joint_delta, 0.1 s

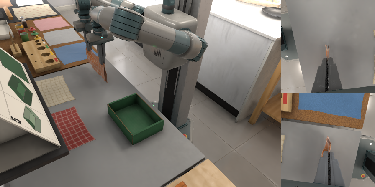R joints 109 57 -90 135 109 -94 -11, 414 -257 925, -1 0 -100, -100 0 1, 3. L joints 118 6 -98 114 114 -75 12, 414 -78 924, -1 0 -100, 100 0 -1, 3. Torso joints 550. Base. Camera 826 875 1549, -45 -63 -64, -83 55 4

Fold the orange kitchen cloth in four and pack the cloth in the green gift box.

R478496490486486505487502 L479501489490492504488503 B500500500
